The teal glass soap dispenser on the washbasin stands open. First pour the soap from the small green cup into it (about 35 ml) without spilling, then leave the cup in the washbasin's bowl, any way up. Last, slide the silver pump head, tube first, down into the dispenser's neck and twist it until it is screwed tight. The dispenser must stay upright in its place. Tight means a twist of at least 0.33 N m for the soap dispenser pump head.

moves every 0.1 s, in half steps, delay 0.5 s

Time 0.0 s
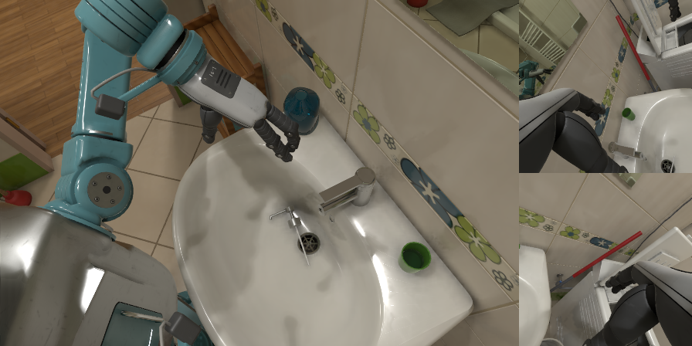C561 R493617233500600500596500472096t515488623i521606624m504606625e447583172 L482603318500600500404500528096t515512623i521394624m504394625e425591379

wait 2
L502502498496498500500
L507502493492496501500
L509504489488492503500
L513504483482488504500
L516504479475486506500
L520506476469484507500
L524506472465480509500
L527506468459476513500
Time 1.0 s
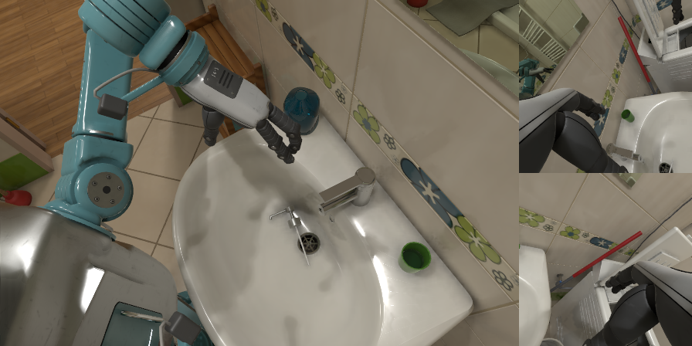C561 R493617233500600500596500472096t515488623i521606624m504606625e447583172 L483604317500600496403501526096t515512623i521394624m504394625e425591380

L529504464454474516500
L533504463450472520500e514516503
L537504461446468524500
L539502461442466527500
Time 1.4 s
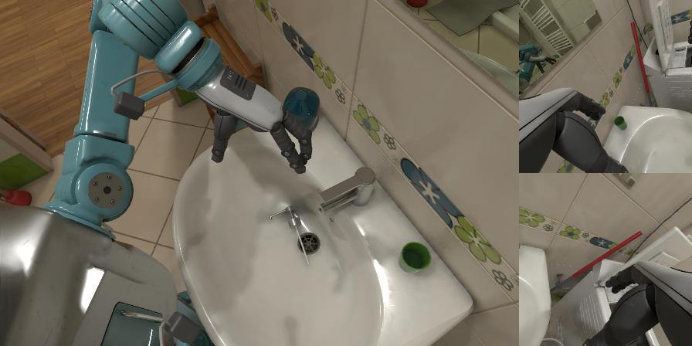C561 R493617233500600500596500472096t515488623i521606624m504606625e447583172 L486605311496597477401500515096t515512623i521394624m504394625e428593380

L541500463439464531500
L543500466437462535500
L547502466434462541500
L549504468430462546500
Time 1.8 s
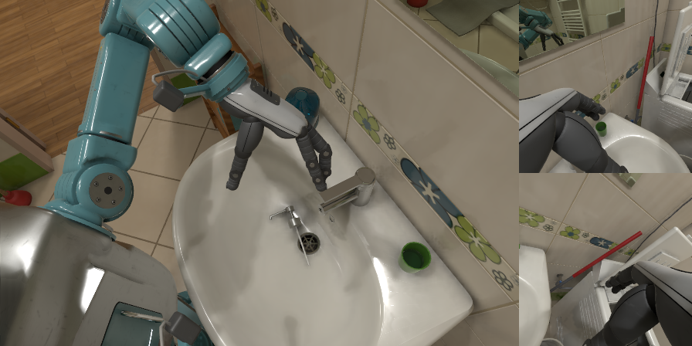C561 R493617233500600500596500472096t515488623i521606624m504606625e447583172 L493605303492583444401489497096t515512623i521394624m504394625e431596380

L550504474427462552500
L552506478427462556500
L554512484427462560500e520532498
L553518488426464564500e520538498
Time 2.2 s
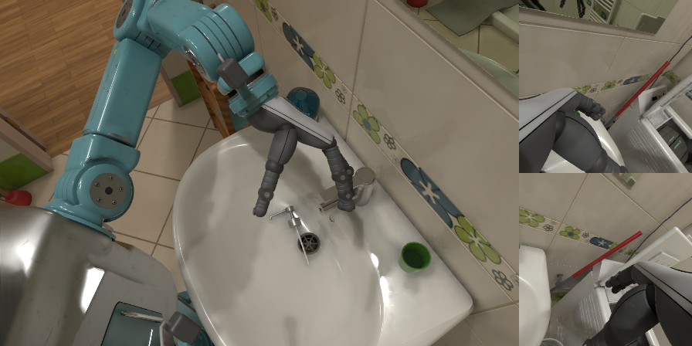C561 R493617233500600500596500472096t515488623i521606624m504606625e447583172 L502604293496547412410460483096t515512623i521394624m504394625e435601381

L553524492424466566500e522538496
L550532496424470570500
L546536498422472572500
L544544500422474574500
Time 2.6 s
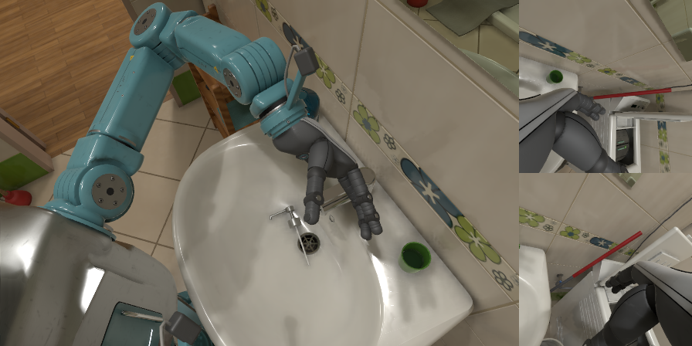C561 R493617233500600500596500472096t515488623i521606624m504606625e447583172 L514603288514497401437422493096t515512623i521394624m504394625e440608381

L540550499424478574500
L536556501424480574500
L528560498424484574500
L522562498424486572500
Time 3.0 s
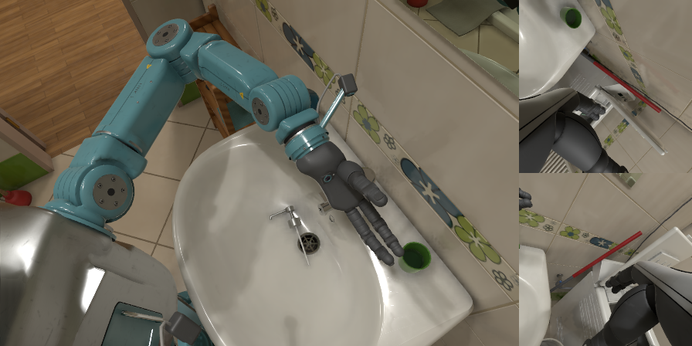C561 R493617233500600500596500472096t515488623i521606624m504606625e447583172 L526607287547460421478408533096t515512623i521394624m504394625e445617380

L518564498424488570500
L512564495426490566500e507542489
L509564493428492562500e507534489
L503558490429494558500e507530489
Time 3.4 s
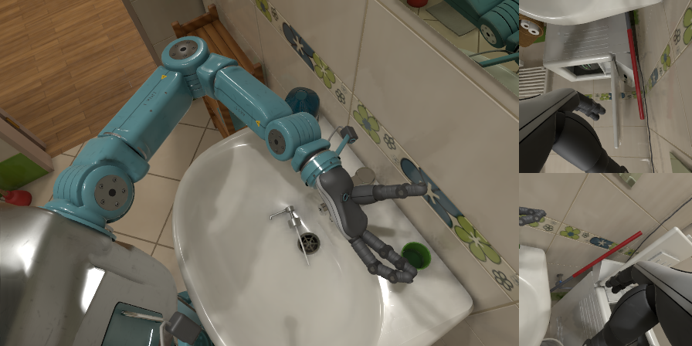C561 R493617233500600500596500472096t515488623i521606624m504606625e447583172 L536618288580460456513440579096t515512623i521394624m504394625e448625379

L499556490431496556500e505532488
L497554490433496551500e503532488
L495550492436496547500e501530488
L491546491440498543500e501528488
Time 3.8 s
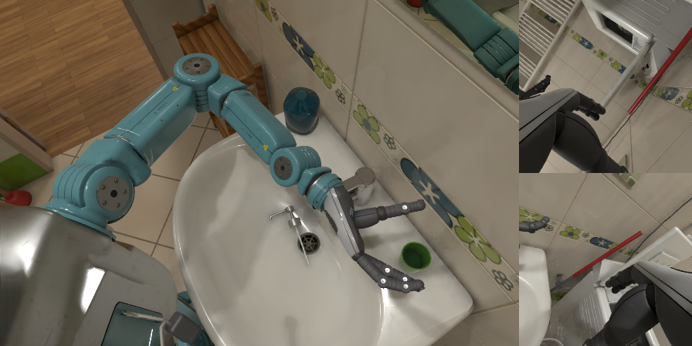C561 R493617233500600500596500472096t515488623i521606624m504606625e447584172 L540633288597487480521501598096t515512623i521394624m504394625e450634376

L491542491445498537500e501526490
L491538491449498534500e501524490
L491532491453500530500e499522490
L489528493458500527500e499520492
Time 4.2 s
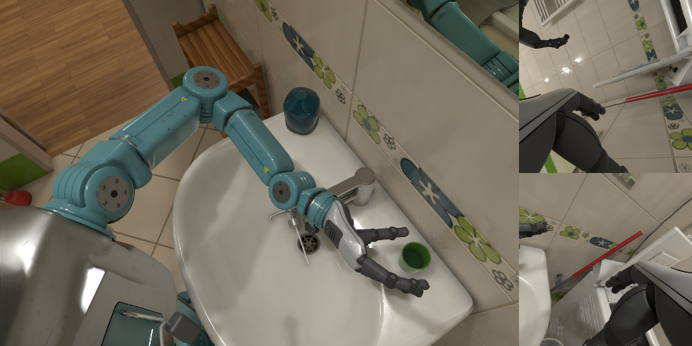C561 R493617233500600500596500472096t515488623i521606624m504606625e447583172 L540646286597516482506554584096t515512623i521394624m504394625e451641374

L490524495464498521500e499516494
L492520495468498517500e501514494
L494514496475500514500e499512494
L494512498481500512500e498510496
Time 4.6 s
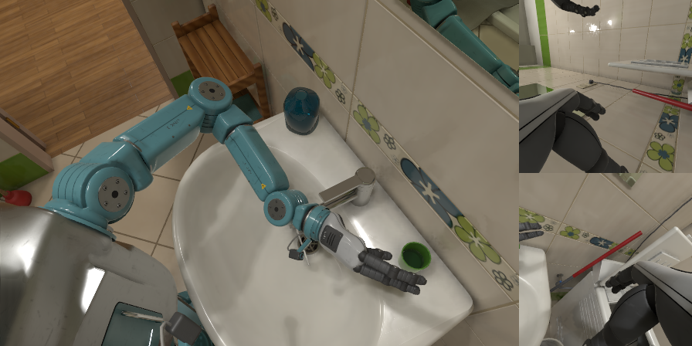C561 R493617233500600500596500472096t515488623i521606624m504606625e447584172 L537655284590533473487582555096t515512623i521394624m504394625e452647371

L496508500485500509500e500506496
L498506498492500505500e500504498
L500502500
hold
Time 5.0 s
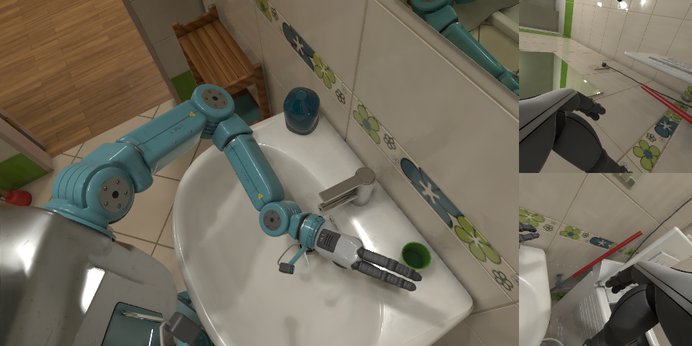C561 R493617233500600500596500472096t515488623i521606624m504606625e447584172 L535660283585538464473591532096t515512623i521394624m504394625e451650370

hold
hold
L506502502496496502500t500496501i500504501m500504500
L512504505490494505500t500490501i500510501m500510500
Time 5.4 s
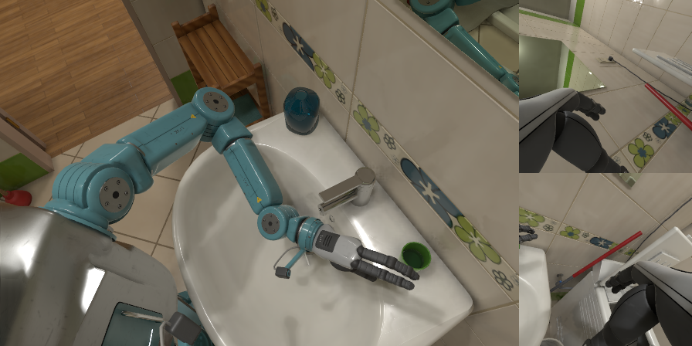C561 R493617233500600500596500472096t515488623i521606624m504606625e447584172 L535662282583539460468592524096t515512623i521394624m504394625e451652369

L519506508485490511500t500489501i500512501m500512500
L527508510481486514500t500494500i500505500m500505500
L533510515476484518500t500496500i500504500m500505500
L535512517472482520500t500494501i500503500m500502500
L537512517472482520500t500498500i500501500
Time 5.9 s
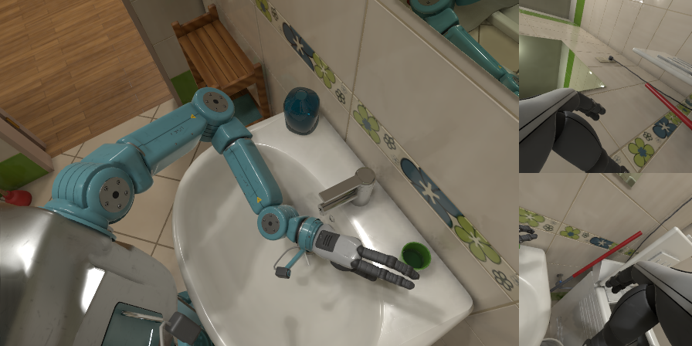C561 R493617233500600500596500472096t515488623i521606624m504606625e447584172 L535662283583539461468592522096t515511623i521395625m504394625e451652369

L537512515472482520500t500495500i500502500m500501500e514516479
L533512517472482520500t500491500i500505500m500503500
L529514518472480520500t500501500i500500499m500501500
L525514518472480520500i500498500
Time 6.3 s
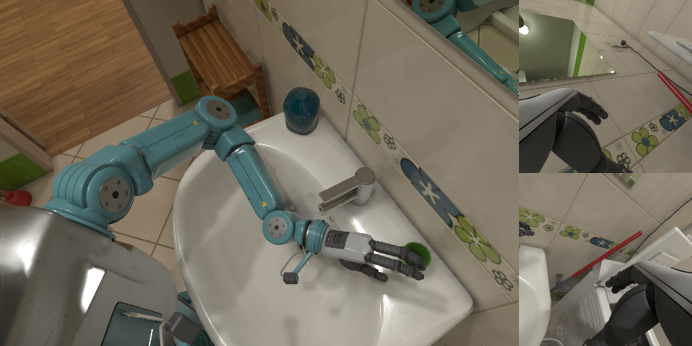C561 R493617233500600500596500472096t515488623i521606624m504606625e447584172 L540664285583542463457590506081t515501624i521406626m504405625e452656366

L521516518472482520500
L514520519472482520500
L510522521472482520500
L504522522472482520500e501508490
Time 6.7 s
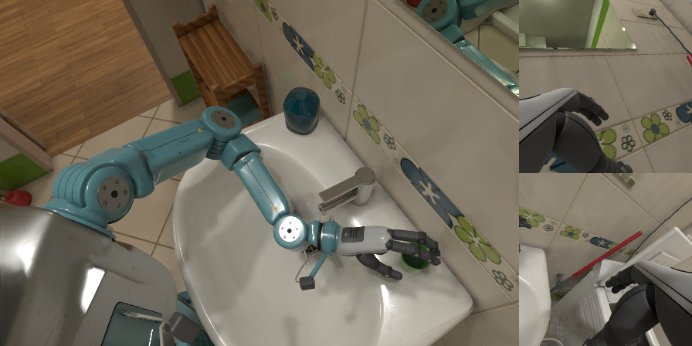C561 R493617233500600500596500472096t515488623i521606624m504606625e447584172 L548667289581546464445582481071t515495625i521410626m504407625e454660362

L500522522474480520500e501504494
L496524522474480520500
L492528523472482520500
L488530525472482520500
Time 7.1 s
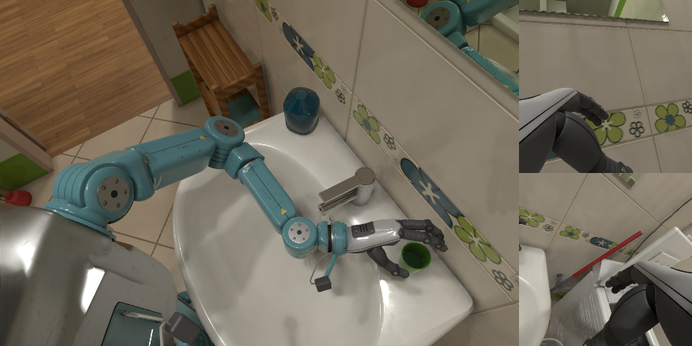C561 R493617233500600500596500472096t515488623i521606624m504606625e447584172 L552670293579550465439567458075t515498625i521408626m504408625e455664358

L484530525472482520500
L482530525472482520500
L482530525474482520500
L484526521476484518500
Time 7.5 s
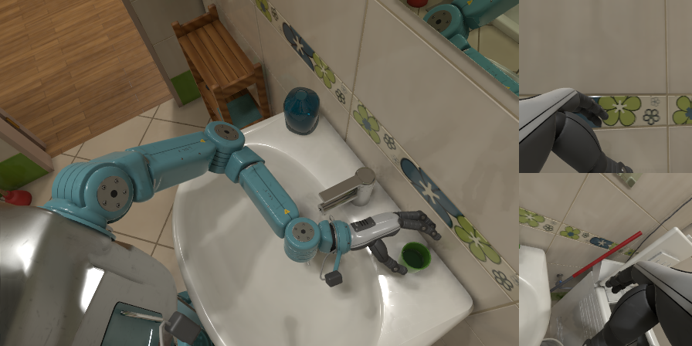C561 R493617233500600500596500472096t515488623i521606624m504606625e447583172 L552676297576554465438547437075t515498625i521408626m504408625e455666356

L486522519479486516500e494500505
L489518515483488513500e496498506
L493512511489492509500
hold
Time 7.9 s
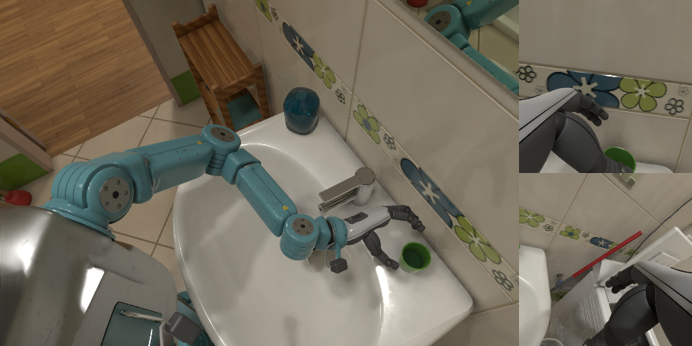C561 R493617233500600500596500472096t515488623i521606624m504606625e447583172 L549682303573557463442523422075t515498625i521408626m504408625e452668356

hold
L500500500500500500500
hold
L502502500t500499500i500502500m500503500
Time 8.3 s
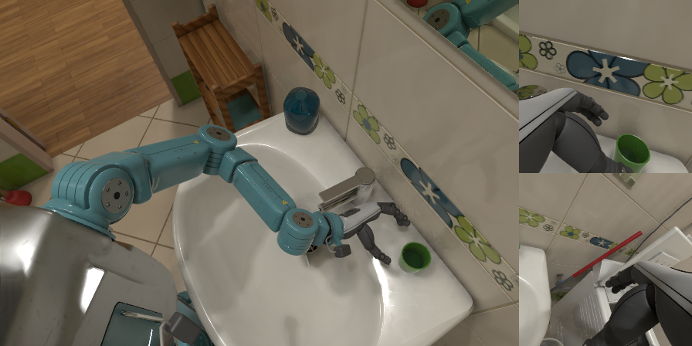C561 R493617233500600500596500472096t515488623i521606624m504606625e447583172 L546687307570560461449503414075t515498625i521408626m504408625e450668357

L508510495t500498500i500501500m500501500
L517520489t500491500i500506500m500503500
L528532482t499500500i500501500m500501500
L534542479t500493500i500505500m500504500
L534540477t500503500i500499500m500501500
L530536480
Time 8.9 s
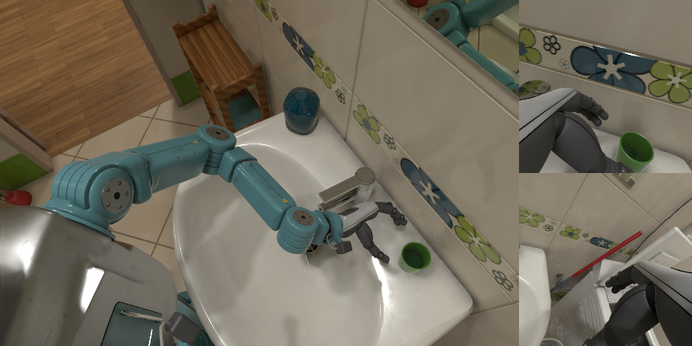C561 R493617233500600500596500472096t515488623i521606624m504606625e447583172 L545688307569560460450500413075t515498625i521408626m504408625e450668357

L525526486m500499500
L519520490
L511510493
hold
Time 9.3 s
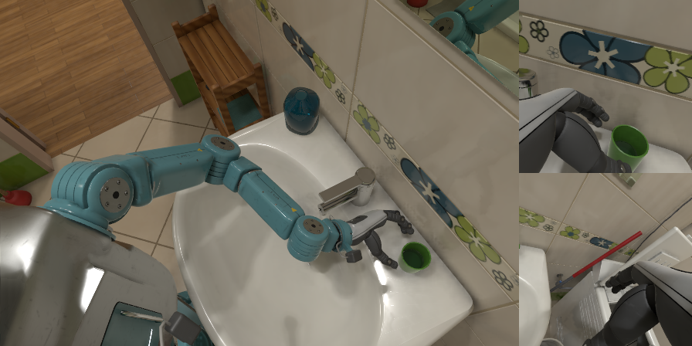C561 R493617233500600500596500472096t515488623i521606624m504606625e447583172 L551694304569560460450500413068t515494625i521411626m504411625e452672351

L500500500
Lt500499500i500502500m500503500
Lt500497500i500504500m500505500
Li500504500m500505500
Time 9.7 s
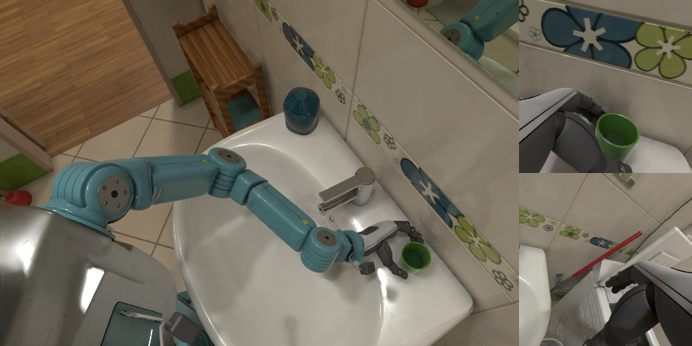C561 R493617233500600500596500472096t515488623i521606624m504606625e447583172 L557701301569560460450500413069t515495625i521411626m504411625e455675344

Lt500497500i500504500m500505500
Lt500497500i500504500m500505500
Li500505500m500505500
Lt500497500i500505500m500505500
Lt500497500i500505500m500505500
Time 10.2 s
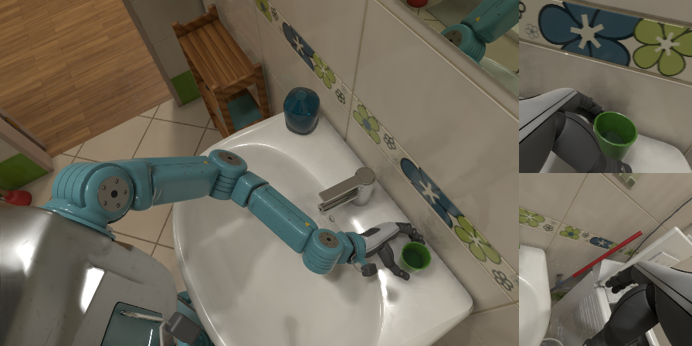C561 R493617233500600500596500472096t515488623i521606624m504606625e447583172 L557701300569560460450500413065t515494625i521413626m504415625e455675344

Lt500496500i500505500m500505500
Lt500501500i500505500m500505500
Lt500497500i500502500m500501500
Lt500487499i500506499m500502499
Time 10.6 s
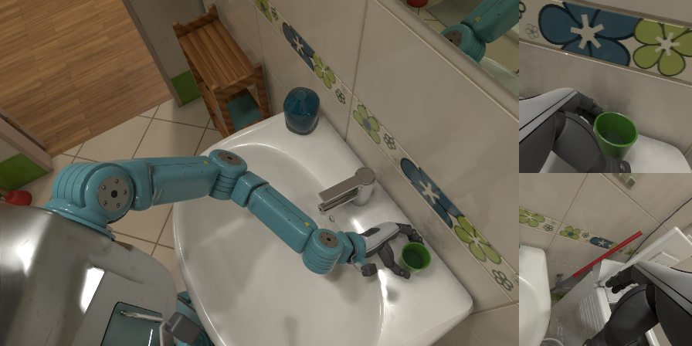C561 R493617233500600500596500472096t515488623i521606624m504606625e447583172 L557701300569560460450500413057t515491625i521418626m504420625e455675344

Lt501478497i500510498m500504498
Lt501478497i500512498m500506498
Lt502477496i499515497m500509498
Lm500510498
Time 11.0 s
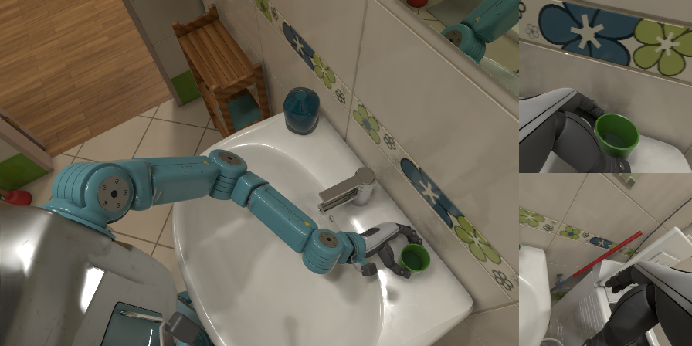C561 R493617233500600500596500472096t515488623i521606624m504606625e447583172 L557701300569560460450500413052t515491625i521423626m504425626e455675344

hold
Li500515497
hold
hold
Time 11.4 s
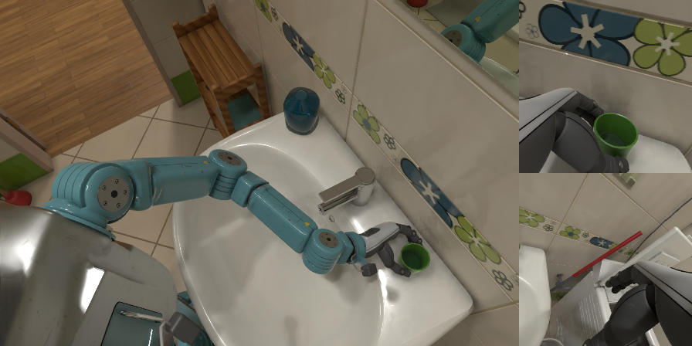C561 R493617233500600500596500472096t515488623i521606624m504606625e447583172 L557701300569560460450500413049t515487624i521423625m504424625e455675344

hold
hold
hold
hold
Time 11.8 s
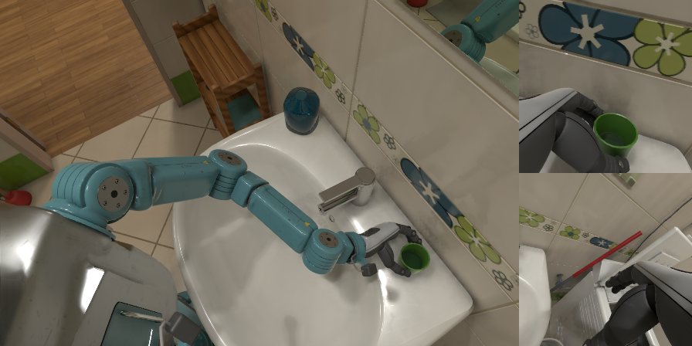C561 R493617233500600500596500472096t515488623i521606624m504606625e447583172 L557701300569560460450500413048t516487624i521424625m504425625e455675344

L500482500e507492507
L500462500e511486511
L500438500e515482513
L500418500e519478512
L498400500e523472510
L498390502e527468510
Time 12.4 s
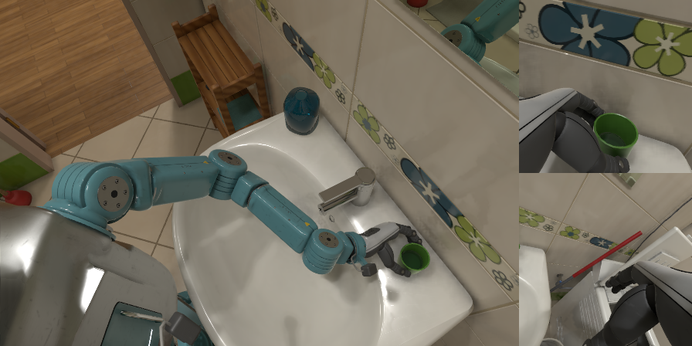C561 R493617233500600500596500472096t515488623i521606624m504606625e447583172 L557701300569560460450500413048t516488624i521424625m504425625e455675344

L493390511500498500500e527466512
L484396525502496502500e522464520
L472410548504494502500e507462535
L458428569504492502500e488462551
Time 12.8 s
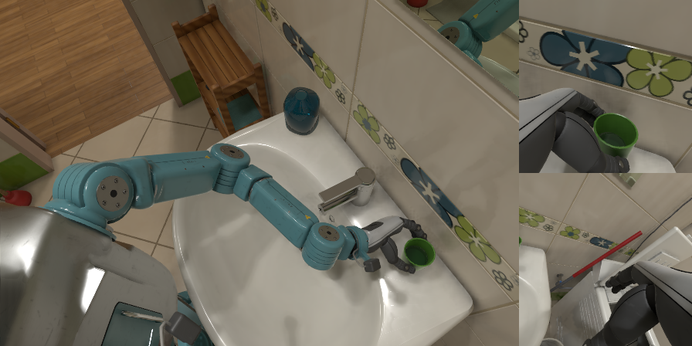C561 R493617233500600500596500472096t515488623i521606624m504606625e447584172 L557689300569560460450500413048t516488624i521424625m504425625e458671346

L449454584506488504500e469462564
L446476592506488504500t500478497e452460570
L444494594506488504500e437456577
L444504596506486504500e429446576
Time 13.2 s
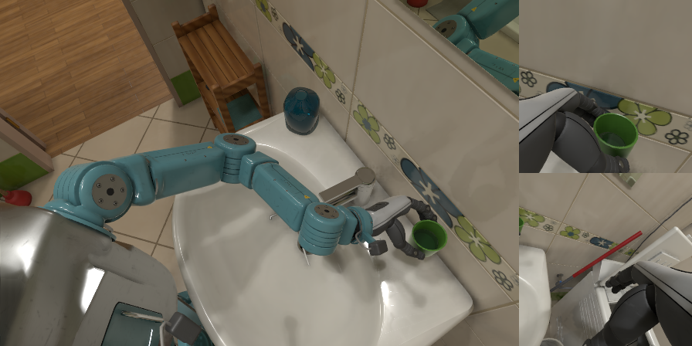C561 R493617233500600500596500472096t515488623i521606624m504606625e447584172 L555666303570561462452500412048t516488624i521424625m504425625e464664349

L444506594506486504500e425462560
L444506594508488505500e417498537
L444508594508488505500e412528519
L444508598506486504500e411538507
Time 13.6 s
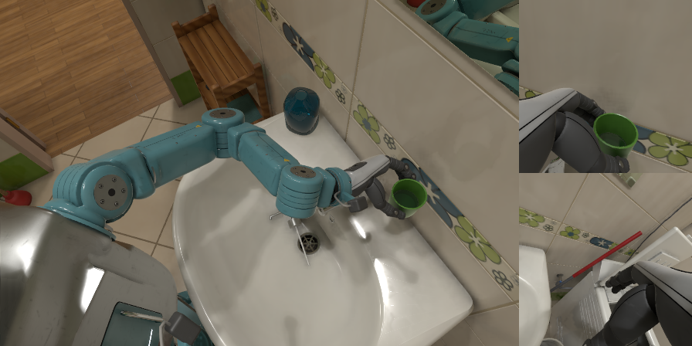C561 R493617233500600500596500472096t515488623i521606624m504606625e447583172 L545655320571564469458502409048t516488624i521424625m504425625e457656362

L443510600506484504500e412540499
L441510601508484505500e414538491
L441510599508486505500e419532487
L442510597508486505500e423526485
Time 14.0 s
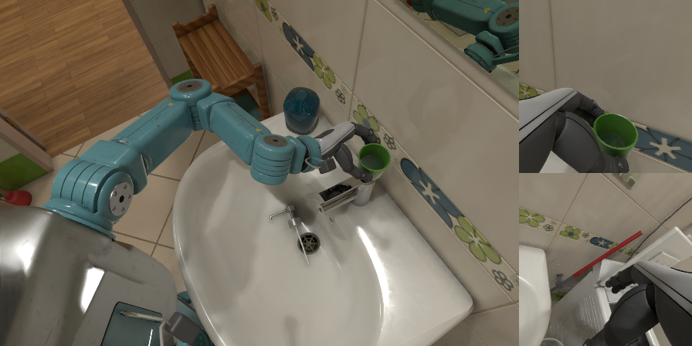C561 R493617233500600500596500472096t515488623i521606624m504606625e447583172 L532656340571567478466505406048t515488624i521424625m504425625e441649375

L444508598506486504500e429518484
L444508598506486504500e435512482
L442508595508486505500t502477497e441508483
L444508596508486505500e447504485
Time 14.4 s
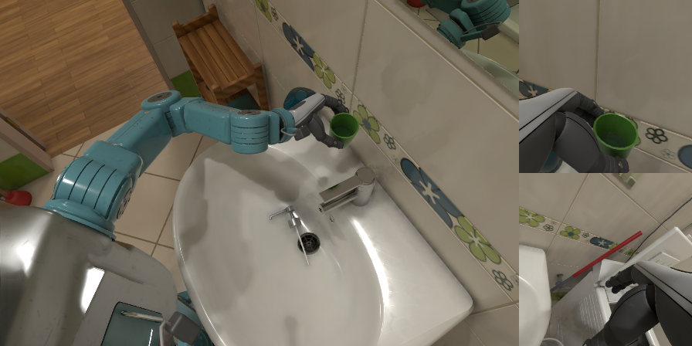C561 R493617233500600500596500472096t515488623i521606624m504606625e447583172 L520658361571570488475508403048t515488624i521424625m504425625e422657375

L446510596509486507500e453498488
L448512590513486511500e460494493
L458516569519490518500e476486502
L474518546524494524500e487478511
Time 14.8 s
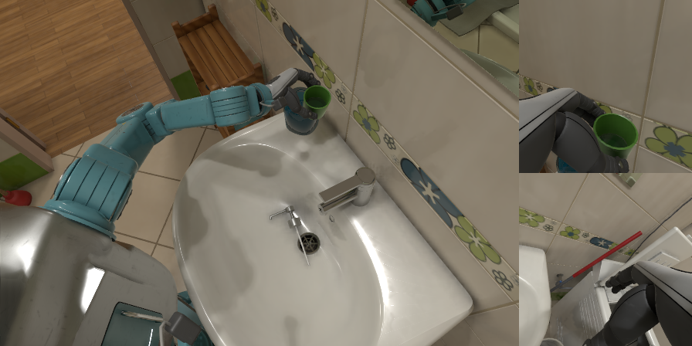C561 R493617233500600500596500472096t515488623i521606624m504606625e447583172 L508659382569573497484512402048t515488624i521424625m504425625e407662371

L492518521528496528500
L502518504528498528500
L504518498524498526500
L504516496520500524500
